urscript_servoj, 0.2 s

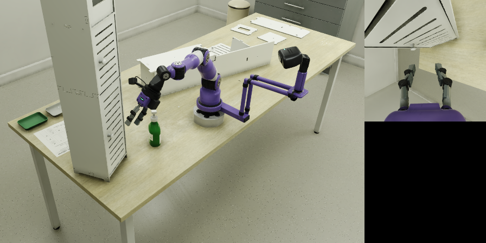R joints -17 33 55 43 57 59, 481 30 247, 51 -23 -83, -86 -15 -49, 45. Camera 1178 879 1043, -61 -54 -59, -68 74 2
servoj([-0.2955, 0.5759, 0.9635, 0.7463, 1.0011, 1.0257])
rq_move(116)

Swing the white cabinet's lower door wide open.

servoj([-0.2737, 0.6766, 0.8568, 0.6904, 0.9323, 0.8933])
